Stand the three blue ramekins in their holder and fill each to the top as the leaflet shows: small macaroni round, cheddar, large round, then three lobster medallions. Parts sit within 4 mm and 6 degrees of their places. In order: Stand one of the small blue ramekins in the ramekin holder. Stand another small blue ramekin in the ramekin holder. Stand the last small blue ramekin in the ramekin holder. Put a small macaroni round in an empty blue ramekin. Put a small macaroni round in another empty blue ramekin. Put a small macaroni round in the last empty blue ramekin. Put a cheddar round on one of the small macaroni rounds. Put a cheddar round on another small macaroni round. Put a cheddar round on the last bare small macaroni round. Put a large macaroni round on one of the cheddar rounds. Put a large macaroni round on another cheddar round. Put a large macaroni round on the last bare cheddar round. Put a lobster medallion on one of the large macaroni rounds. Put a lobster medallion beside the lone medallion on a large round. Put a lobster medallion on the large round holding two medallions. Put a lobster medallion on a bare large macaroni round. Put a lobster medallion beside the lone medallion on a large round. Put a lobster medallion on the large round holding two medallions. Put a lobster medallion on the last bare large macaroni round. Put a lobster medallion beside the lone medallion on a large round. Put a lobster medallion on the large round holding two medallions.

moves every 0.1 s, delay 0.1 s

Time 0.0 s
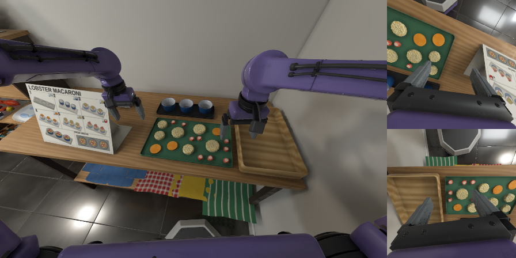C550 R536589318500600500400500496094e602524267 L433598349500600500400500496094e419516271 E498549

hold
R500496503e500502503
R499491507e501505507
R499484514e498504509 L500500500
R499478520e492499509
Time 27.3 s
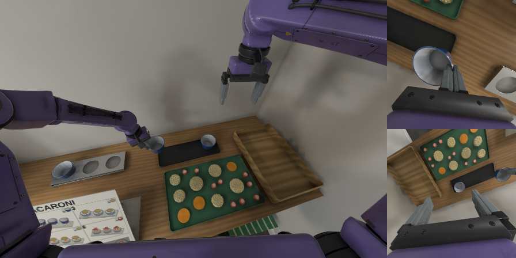C550 R535568337500600500400500496094e591520274 L436649344517598508412519457005e410534286 E498549

L435500483500493500500
L435500483499493501500e465504473
L435500484500493501500e466505472
L434500484500492501500
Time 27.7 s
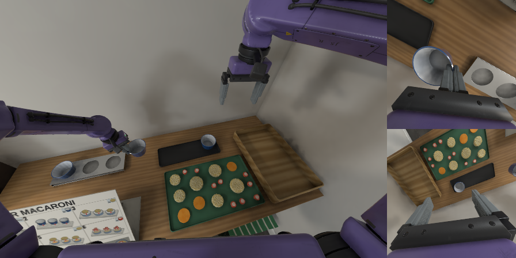C550 R535568337500600500400500496094e591520274 L410649337516598510416519449005e393534274 E498549

L434500484500492500500
L435500483500492500500
L435500483500493500500
L435500483500493501500
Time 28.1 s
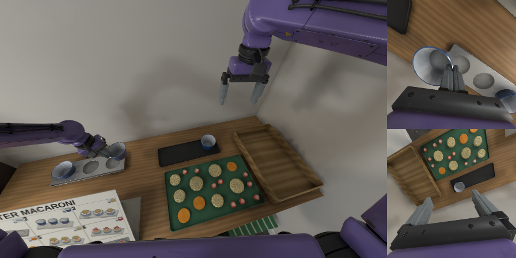C550 R535568337500600500400500496094e591521274 L386649331515598511422519441005e384537264 E498549

L434501483500493501500e479516477
L435502484500492501500e480519479
L436504484500492500500
L443508485500494500500
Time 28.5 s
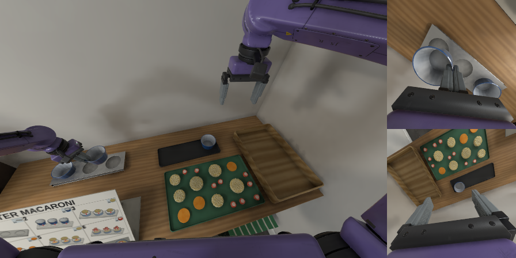C550 R535568337500600500400500496094e591520274 L365649326514598513427519434005e378542257 E498549

L452511488500495500500
L469515492
L483516496
L494512499
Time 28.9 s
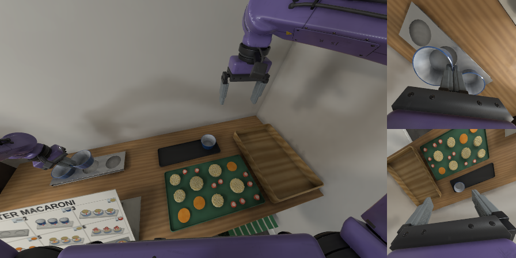C550 R535567337500600500400500496094e591520274 L349654322514598513431519430005e373550254 E498549

hold
hold
hold
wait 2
L501499500
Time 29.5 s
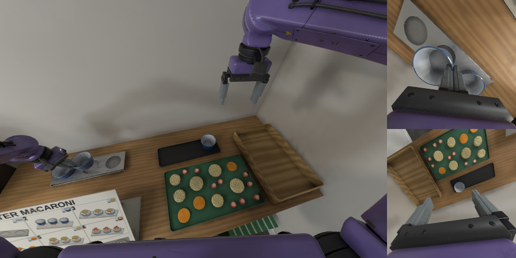C550 R535567337500600500400500496094e591520274 L348656322513598513431519430005e372552255 E498549

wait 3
L501504501501500501500
L501510501
L501515502501500502500
L500517502501500502500
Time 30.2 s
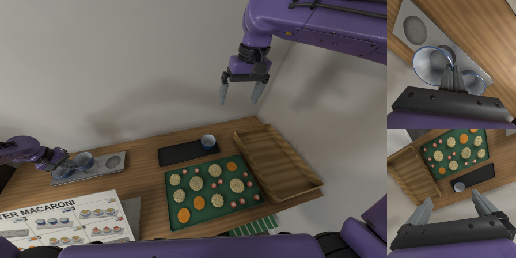C550 R535567337500600500400500496094e591520274 L348659322512598514431518430005e372553256 E498549

L500517502502500502500
L500516501
L500514500
L500512500
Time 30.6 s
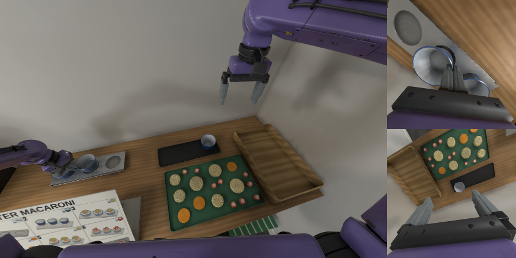C550 R535567337500600500400500496094e591520274 L348665323510598515430518431005e372557258 E498549

L500510499
L501507500
L501504501
L501504501500500501514
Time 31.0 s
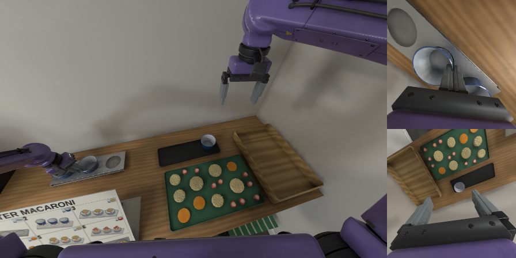C550 R535567337500600500400500496094e591520275 L348668323511598515430518431005e371559259 E498549

hold
L500504501
hold
L500500499
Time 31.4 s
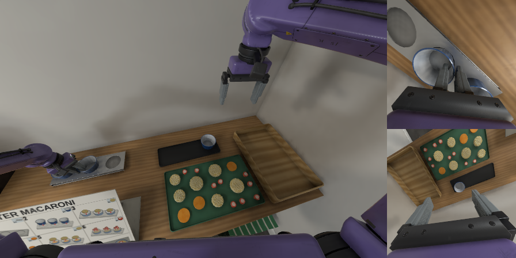C550 R535568337500600500400500496094e591520274 L348670323510598515430518431019e372559259 E498549

hold
hold
hold
hold
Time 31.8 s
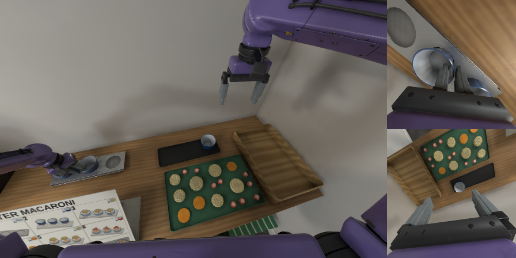C550 R535567337500600500400500496094e591520275 L348669323510598515430518431019e371559260 E498549

hold
L499491498e499495494
L499481497e499489490
L505472498500501500500e502480489
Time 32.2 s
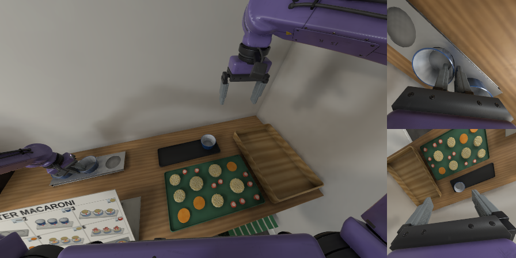C550 R535568337500600500400500496094e591520274 L348668322510598515430518431019e371557257 E498549

L514471500499502500500e505477493
L530475505499504500500
L545482510499505499500
L557489514499505499500
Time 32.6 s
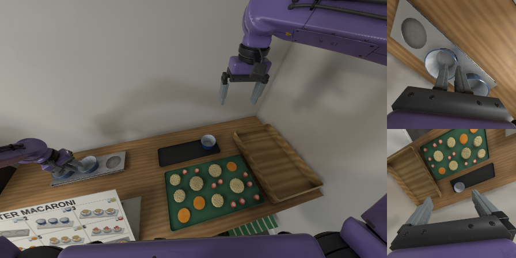C550 R535568337500600500400500496094e591520275 L353659323510598515428517432019e373551256 E498549

L561493516500505499503
L562497516500505500500
L562499516500506499500e520487523
L562500516499506499500e522490525
